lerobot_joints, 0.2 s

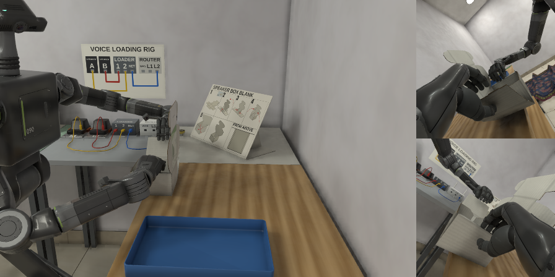R joints 39 25 -41 90 114 -58 -70, 434 38 81, -3 72 -69, -3 69 72, 21, tips 15 29 124, 21 65 125, 4 65 125, -13 66 122, -27 68 109. L joints 31 70 -36 90 -21 69 84, 411 271 125, 11 -73 -67, -10 66 -74, 40, tips 15 -19 125, 21 -74 125, 4 -74 125, -12 -75 122, -27 -77 109. Torso joints 270. Base. Camera 769 -998 555, -13 94 -31, 99 14 0
{"right_j1.pos": 39.0, "right_j2.pos": 24.7, "right_j3.pos": -41.2, "right_j4.pos": 90.1, "right_j5.pos": 114.3, "right_j6.pos": -57.7, "right_j7.pos": -70.3, "right_grip.pos": 22, "right_thumb_x.pos": 14.8, "right_thumb_y.pos": 28.7, "right_thumb_z.pos": 124.0, "right_index_x.pos": 21.3, "right_index_y.pos": 64.9, "right_index_z.pos": 124.6, "right_middle_x.pos": 3.7, "right_middle_y.pos": 65.2, "right_middle_z.pos": 124.8, "right_ring_x.pos": -12.5, "right_ring_y.pos": 66.1, "right_ring_z.pos": 121.8, "right_little_x.pos": -27.1, "right_little_y.pos": 67.6, "right_little_z.pos": 109.1, "left_j1.pos": 30.6, "left_j2.pos": 69.7, "left_j3.pos": -36.5, "left_j4.pos": 89.8, "left_j5.pos": -21.0, "left_j6.pos": 69.3, "left_j7.pos": 84.2, "left_grip.pos": 42, "left_thumb_x.pos": 15.3, "left_thumb_y.pos": -18.7, "left_thumb_z.pos": 124.9, "left_index_x.pos": 20.7, "left_index_y.pos": -73.6, "left_index_z.pos": 124.9, "left_middle_x.pos": 4.0, "left_middle_y.pos": -74.5, "left_middle_z.pos": 125.4, "left_ring_x.pos": -12.0, "left_ring_y.pos": -74.8, "left_ring_z.pos": 121.9, "left_little_x.pos": -27.2, "left_little_y.pos": -76.9, "left_little_z.pos": 109.1, "t1.pos": 270.1, "forward.pos": 0.0, "left.pos": 0.0, "turn_left.pos": 0.0}

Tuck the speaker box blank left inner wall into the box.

{"right_j1.pos": 39.0, "right_j2.pos": 24.6, "right_j3.pos": -42.0, "right_j4.pos": 89.5, "right_j5.pos": 113.2, "right_j6.pos": -57.7, "right_j7.pos": -70.1, "right_grip.pos": 7, "right_thumb_x.pos": 14.9, "right_thumb_y.pos": 28.6, "right_thumb_z.pos": 124.0, "right_index_x.pos": 20.2, "right_index_y.pos": 59.8, "right_index_z.pos": 123.7, "right_middle_x.pos": 3.1, "right_middle_y.pos": 59.0, "right_middle_z.pos": 123.7, "right_ring_x.pos": -12.5, "right_ring_y.pos": 66.2, "right_ring_z.pos": 121.8, "right_little_x.pos": -27.2, "right_little_y.pos": 67.4, "right_little_z.pos": 109.1, "left_j1.pos": 32.4, "left_j2.pos": 66.7, "left_j3.pos": -36.0, "left_j4.pos": 93.4, "left_j5.pos": -19.4, "left_j6.pos": 66.9, "left_j7.pos": 86.4, "left_grip.pos": 41, "left_thumb_x.pos": 14.4, "left_thumb_y.pos": -19.8, "left_thumb_z.pos": 123.9, "left_index_x.pos": 20.8, "left_index_y.pos": -74.0, "left_index_z.pos": 124.7, "left_middle_x.pos": 4.1, "left_middle_y.pos": -73.8, "left_middle_z.pos": 125.6, "left_ring_x.pos": -12.0, "left_ring_y.pos": -74.0, "left_ring_z.pos": 121.9, "left_little_x.pos": -27.2, "left_little_y.pos": -77.0, "left_little_z.pos": 109.1, "t1.pos": 269.7, "forward.pos": 0.0, "left.pos": 0.0, "turn_left.pos": 0.0}
